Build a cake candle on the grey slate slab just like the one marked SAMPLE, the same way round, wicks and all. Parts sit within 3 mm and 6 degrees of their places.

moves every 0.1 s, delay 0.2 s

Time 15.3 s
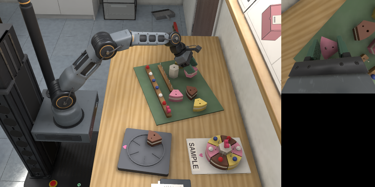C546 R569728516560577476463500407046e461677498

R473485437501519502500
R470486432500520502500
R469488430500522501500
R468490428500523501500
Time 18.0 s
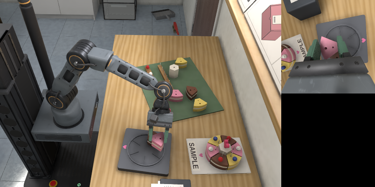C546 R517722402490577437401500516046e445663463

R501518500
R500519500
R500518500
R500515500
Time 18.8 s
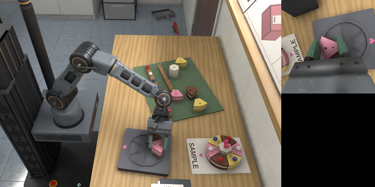C546 R518733402490576436401500516046e448665462

hold
hold
R500501500500500500525
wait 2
R500500500
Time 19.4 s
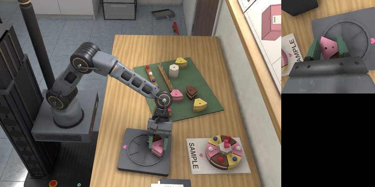C546 R518734402490576436401500516046e449665462

hold
hold
R500497500
R500493500
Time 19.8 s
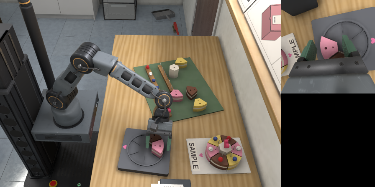C546 R518734402490576436401500516071e449665462

R500487501
R501483501500499500500
R503483504498495499500
R507487511496490498500
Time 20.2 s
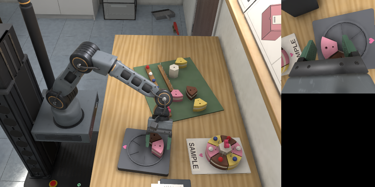C546 R518731402490576436401500516071e448665462

R513491521493481497500
R519492531490472495500
R523493539489465493500
R526493544490462492500
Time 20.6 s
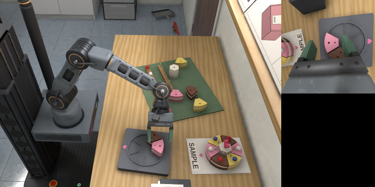C546 R522725408506571430400503495071e441660468

R528495546492460493500
R528496547494460493500
R527497547496461494500
R527498547497461496500
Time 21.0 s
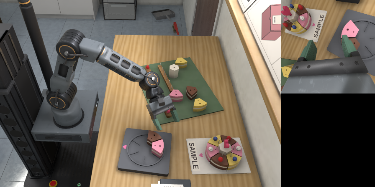C546 R531723424545561434414509450071e433657472

R528500548498461498500
R528501548499462500500
R526501544499465501500
R523502539499469502500
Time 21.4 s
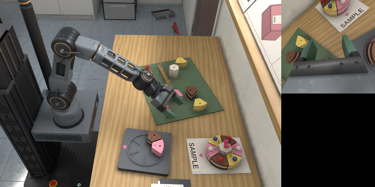C546 R542722444577555467455509411071e430656474

R520502534499472503500
R521503537498471505500
R524505543497466507500
R526508548495463509500
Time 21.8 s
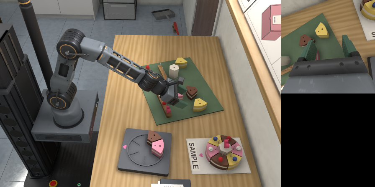C546 R552724461582557503498507400071e435658473

R526509549493463509500
R524509546492466508500
R520508539492472507500
R513506527493481505500
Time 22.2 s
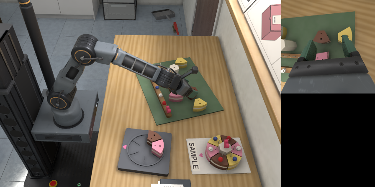C546 R561727480564568536546503411071e450664472

R507504515495490503500
R503501506498496501500
hold
hold
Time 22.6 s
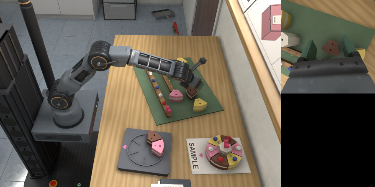C546 R567730492546577545570500428071e461673474

hold
R500504499
R499510500500499500500
R499516500
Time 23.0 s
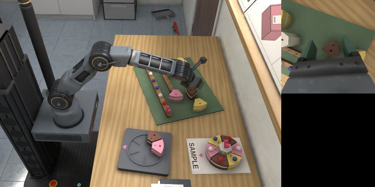C546 R567730493545577545571500429071e462673475

R499519500
R499518499
R499514500
R500507500
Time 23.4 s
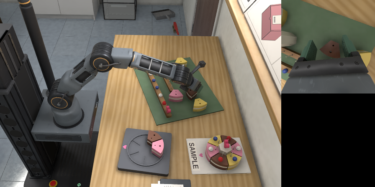C546 R567736493545577546571500430071e463674474

hold
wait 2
R500499500500500500483
hold
hold
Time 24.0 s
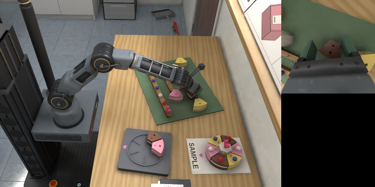C546 R567739492545577546571500430071e463675474

hold
hold
hold
hold
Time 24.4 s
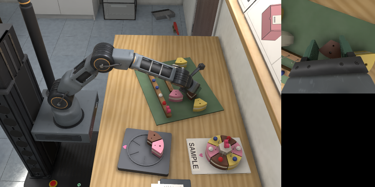C546 R567739493545577546571500430058e463675474

R500500500500500500495
R500497500
R500492500
R500484500
R499478500
R497476497500499500500
R493479491499498501500
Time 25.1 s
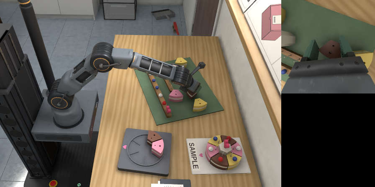C546 R567736493545577546571500430058e463674474

R485483480497495501500
R475486467496492501500
R465487454495489502500
R459489447494487503500
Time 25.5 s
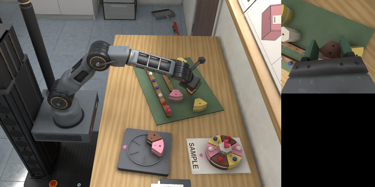C546 R564727489542578546574500432058e459671473

R456491443495486503500
R455492441496486503500
R455494440497487503500
R455496440498488502500
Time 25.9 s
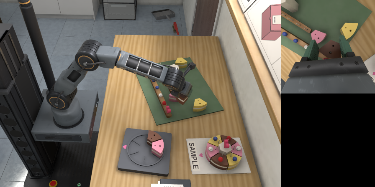C546 R548722468532582547584497446058e451666466

R454497439500488502500
R454500440502488502500
R454502439503489502500
R454503438504489501500
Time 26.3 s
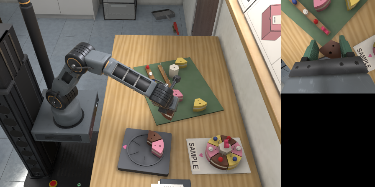C546 R529720444522584550592499462058e444664458

R456504441505490500500
R458507443505491499500
R464509451505493498500
R474511465504494498500
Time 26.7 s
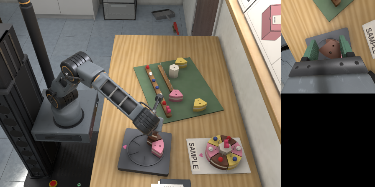C546 R510721419513581558597501476058e442667447

R484514478
R493518490501498500500
R498519496
R500516499
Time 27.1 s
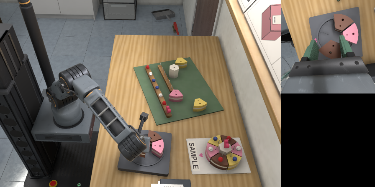C546 R498725403510577563599500484058e441672437

R500509500
R500504501
hold
hold
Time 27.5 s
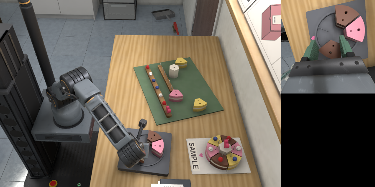C546 R498731403510577564599500485058e442673436

hold
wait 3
R499502501
R497504501501500501500
R497505501
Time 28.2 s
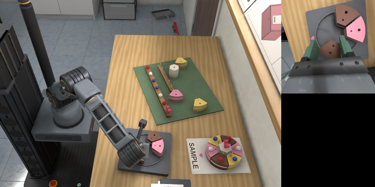C546 R498731403510577564599500485058e442673436

R499506500
R500505500
R500504500
R500503500
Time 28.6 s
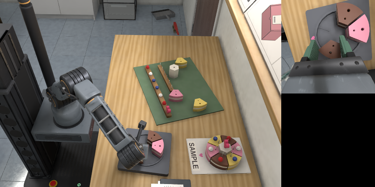C546 R497734403509576564599501485058e442673436

R499502499
hold
hold
R500501500
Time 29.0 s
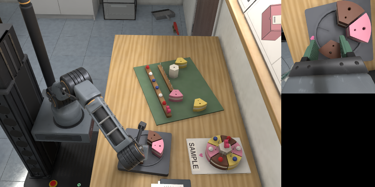C546 R497735403509576564599501485058e442674435

hold
hold
R500501500500500501510
R500501500500500501509
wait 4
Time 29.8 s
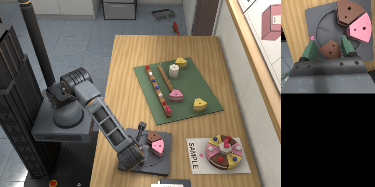C546 R497735403509576564599502485068e442674435

R500497500
R500493500
R500487500
R500483500
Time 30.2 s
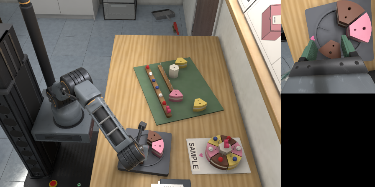C546 R497734403508576564599502485067e442674435

R504483504499501500500
R511487510497504501500
R523491520494508502500
R535493531491513502500
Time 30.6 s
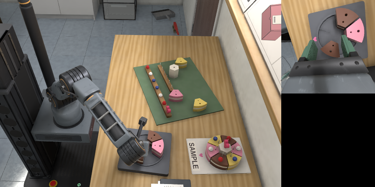C546 R498728404509577563599502484067e441672437

R545493540490517502500
R550493545490520500500
R554495547492522498500
R555496548494523497500
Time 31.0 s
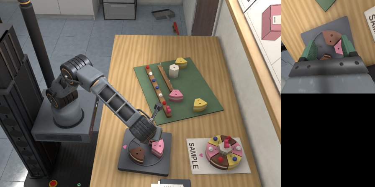C546 R513725417518585550593502464067e442667446

R555498547497524496500
R554499546499524494500
R554501545502525492500
R554503545505525492500
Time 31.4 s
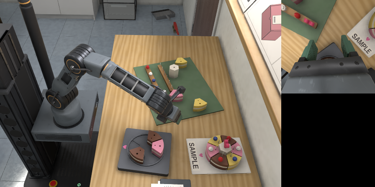C546 R536724437535587534577494436067e444664457

R553506544507524491500
R552507543509524491500
R547508540510522491500
R538507532510518492500
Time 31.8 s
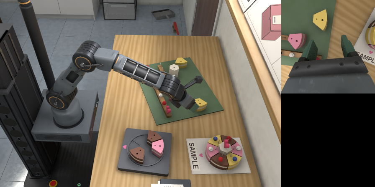C546 R558726455555580524549492413067e450666465

R527505522508513494500
R516504512504507496500
R507502504502503498500
hold
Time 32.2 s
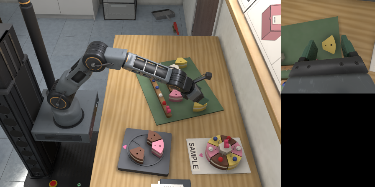C546 R573728467567572519527500404067e457670470

hold
hold
R500505500500500500492
R500510500
R500516500
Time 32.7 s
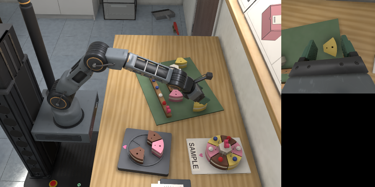C546 R574728468568571519526500403067e458671470

R500519500
R500517500
R500513500
hold
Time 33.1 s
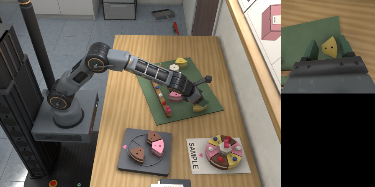C546 R573734468568571519526500403059e460672470

hold
R500500500500501500500
hold
hold
